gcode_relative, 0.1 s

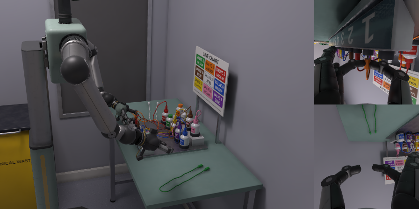R 422 -505 227, 86 20 -47, -23 97 -1, 24, tips 0 -22 129, 23 99 132, 0 20 131, -23 102 129. L 437 105 84, 59 -73 -34, 78 63 3, 6, tips 0 15 128, 23 -78 145, 0 -9 132, -23 -78 145. Base. Camera -68 -1764 993, 30 87 -39, 95 -31 3

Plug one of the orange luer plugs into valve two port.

T1 G91 G1 X0.0 Y0.0 Z0.0 A0.0 B0.0 C0.0 S23.8
T2 G91 G1 X-1.1 Y0.8 Z-1.0 A0.4 B0.5 C0.0 S0.0
T2 M100 (thumb) 0.0 -1.0 -1.0
T2 M100 (middle) 0.0 2.0 -1.9
